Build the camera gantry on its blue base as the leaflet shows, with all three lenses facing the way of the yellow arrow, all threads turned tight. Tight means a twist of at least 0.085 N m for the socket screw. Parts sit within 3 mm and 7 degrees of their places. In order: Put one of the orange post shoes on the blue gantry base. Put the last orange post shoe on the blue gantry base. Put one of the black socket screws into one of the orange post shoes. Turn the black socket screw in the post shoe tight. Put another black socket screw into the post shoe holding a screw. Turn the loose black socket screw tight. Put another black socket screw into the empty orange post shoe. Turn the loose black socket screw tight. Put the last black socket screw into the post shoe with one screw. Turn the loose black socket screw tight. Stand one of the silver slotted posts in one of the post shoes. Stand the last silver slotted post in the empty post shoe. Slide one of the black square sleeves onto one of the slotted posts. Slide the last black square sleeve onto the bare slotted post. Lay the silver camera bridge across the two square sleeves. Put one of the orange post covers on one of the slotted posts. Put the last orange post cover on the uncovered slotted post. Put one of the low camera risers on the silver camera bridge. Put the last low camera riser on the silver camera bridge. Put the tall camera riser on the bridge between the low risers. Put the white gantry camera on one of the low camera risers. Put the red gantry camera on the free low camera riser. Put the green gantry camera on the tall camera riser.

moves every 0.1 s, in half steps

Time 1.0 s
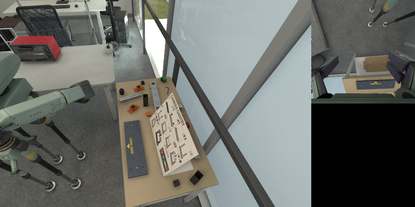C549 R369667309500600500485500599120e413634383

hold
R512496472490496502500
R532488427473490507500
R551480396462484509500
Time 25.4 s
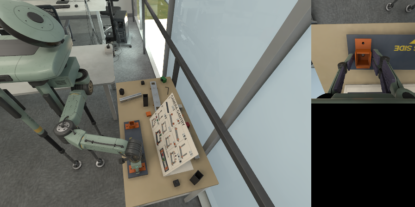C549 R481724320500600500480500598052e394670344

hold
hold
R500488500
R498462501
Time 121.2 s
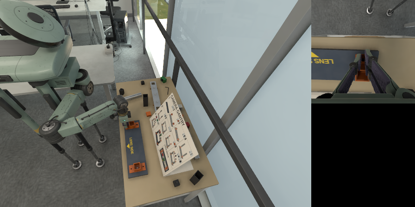C549 R455726391500600499472501596010e378668343

R504500495500408500500e502514499
R504500495501386502500
R503500498500398500488
R500500500500482500500e500502500
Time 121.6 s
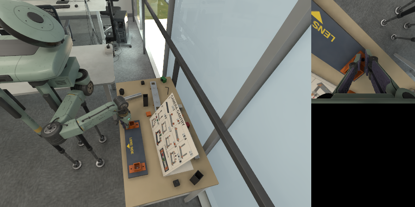C549 R455726390500600500417500556010e378673343

R498500504500570500500
R496500505500606500500e498480501
R497500507500606500500
R498500504500568500500
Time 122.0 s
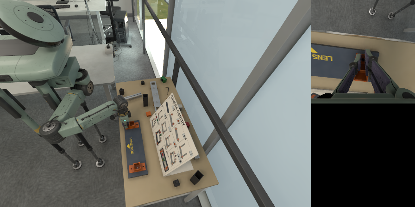C549 R455726391500600499474501596009e378669343

R500500500500520500510
R500500497500456500503e500504500
R504500495500408500500
R504500495500386500500e502516499
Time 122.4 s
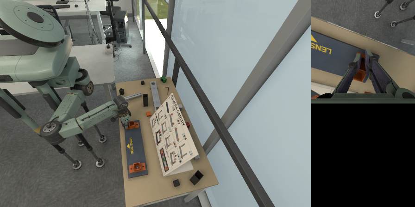C549 R455726390500600500438500578012e378670343

R505500497500400500494
R502500499500478500488
R498500504500568500500e501488502
R496500505500608500500
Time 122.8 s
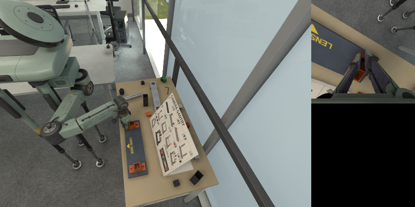C549 R455726390500600500440500580009e378671343

R497500507500608500500e498480501
R498500504500570500500
R501500502502518499510
R502498499500458500503
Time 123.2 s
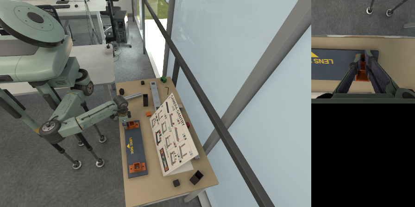C549 R455726391500600500472500596010e378669343

R504498495500408500500e502512499
R505500494500384500500
R505500497500398500494
R500500500500480500488e500502500
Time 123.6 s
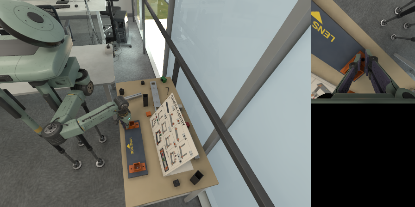C549 R455726390500600500417500556010e379672343

R497500502500568500500
R496498505500608500500e496480501
R496498505500606500500
R498498504500570500500
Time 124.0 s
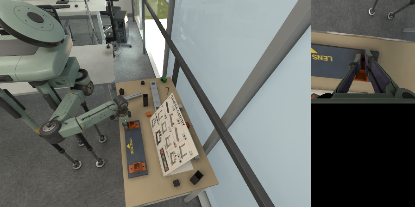C549 R455726391500600500474500596008e378669343

R498498501500518500510
R500498497500456500504e499504498
R501498494500408500500
R504500495500386500500e502516499
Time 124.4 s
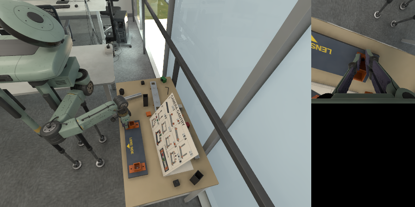C549 R455726390500600500437500578013e378670343

R505502497500390500500
R503500498500430500500
R502500499500476500500
hold
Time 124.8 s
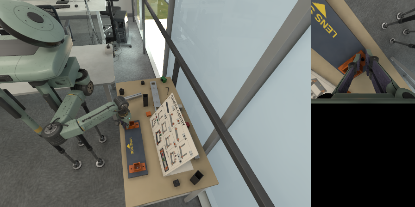C549 R456726390500600500411500545013e379673343

hold
R498500501500550500488e497488500
R495498503500598500500
R496498505500612500500e496480501
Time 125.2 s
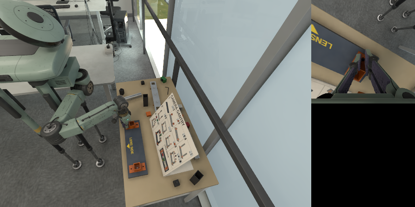C549 R455726390500600500441500581009e378671343

R496500505500606500500
R498500504500570500500
R498500501500520500504
R500500497500456500500e499504498
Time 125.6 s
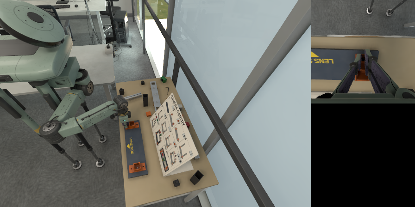C549 R455726391500600499472501596009e378669343

R503500493500408500500
R504502495500388500500e502518499
R505502497500398500488
R502500499500482500500
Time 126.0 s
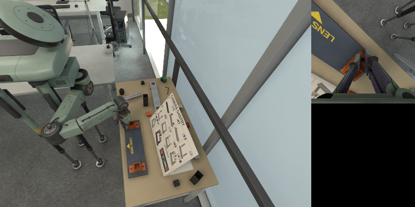C549 R455726390500600500417500556010e378672343

R497500502500568500500e498486501
R496498505500606500500
R496498505500608500500
R498498504500568500500e498484501
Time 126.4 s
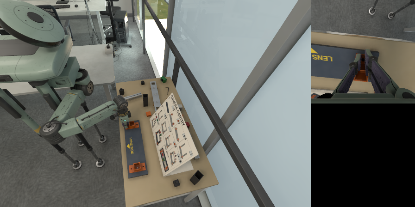C549 R455726391500600500474500596009e378670343

R500498500500518500510
R500498497500458500503
R503498493500408500500
R504498495500386500500e503516498
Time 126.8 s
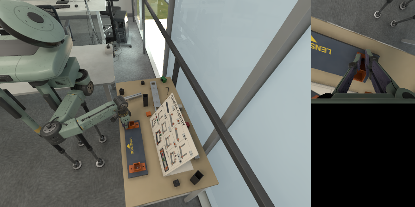C549 R455726390500600500437500578012e378671343

R505498497500398500494
R500500500500480500488
R497502502500568500500e496488501
R496502505500608500500
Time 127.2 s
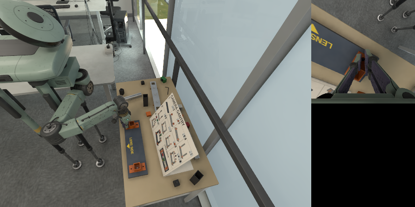C549 R455726390500600500440500580008e378671343

R496502505500608500500e498480501
R498502504500568500500
R500502500500520500510
R500502497500458500504
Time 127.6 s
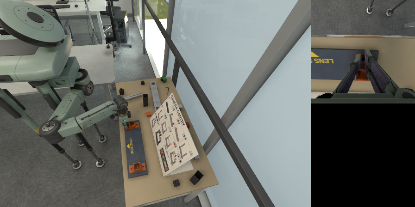C549 R455726391500600500472500596008e378669343

R503502493500408500500e502514499
R504502495498386501500
R504502495498396501495
R502502499500478500500e502504499
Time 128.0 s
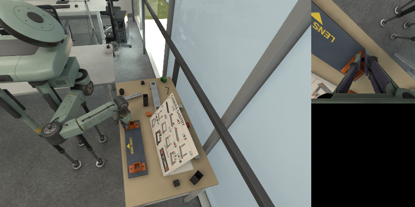C549 R455726390500600500417500556009e379672343

R497502502500566500500
R496502505500606500500e496482501
R496502505500604500500
R498502504500568500500
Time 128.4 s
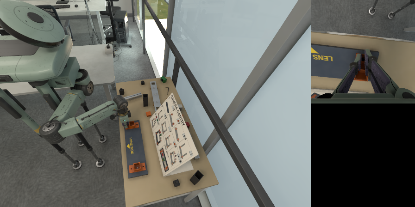C549 R455726391500600499474501596008e378669343

R500502500500518500510
R500502497500458500504e500504500
R504502495500408500500
R504502495501384502500e503518498
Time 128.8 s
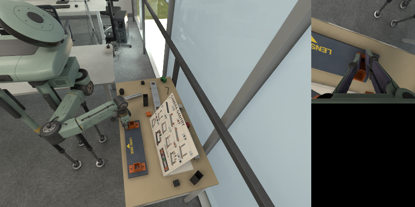C549 R455726390500600500437500578012e378671343

R504500495500396500488
R502498499500482500500
R498498504500570500500e500486500
R497498507500606500500
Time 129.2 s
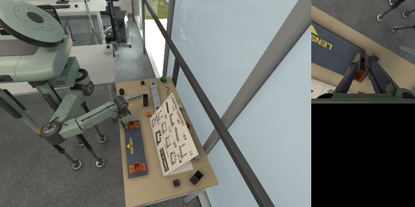C549 R455726390500600500441500581009e378671343

R497498507500604500500e498480501
R500498503500568500500
R501498502500520500510
R503498498500458500504
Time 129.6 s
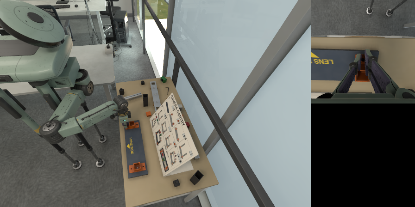C549 R455726391500600500473500596009e378669343

R504498495500406500500e500514497
R505498494502384499500
R505498497500396500494e504514499
R500500500499482498487
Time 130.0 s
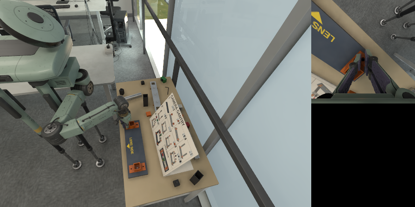C549 R455726390500600500417500555009e379672343

R497500502499568498500e496488501
R496500505500608500500
R496500505500604500500e498482501
R498500504500570500500
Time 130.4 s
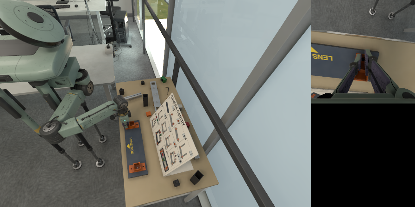C549 R455726391500600499473501596008e378669343

R498500501500520500510
R500500497500456500504
R503502493500408500500e499514498
R505502494501386502500
